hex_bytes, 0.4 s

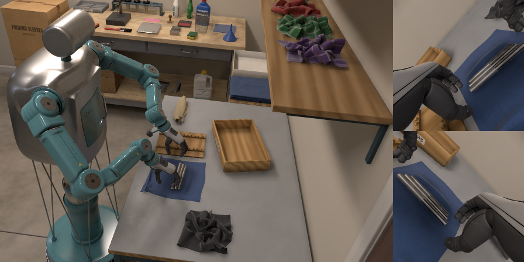R -62 1096 1098, 0 100 0, 100 0 -6, 44, tips 15 17 124, 21 76 125, 4 76 125. L -34 1096 1294, 0 100 0, -98 0 19, 44, tips 15 -17 124, 21 -77 125, 4 -76 125. Base. Camera 1960, 4 59 80, 100 -6 0

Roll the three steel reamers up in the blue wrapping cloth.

7F0A5984F8008008008A68008008008008008008008008007FA5A48578008008008A0800800800800800800800800800800800800
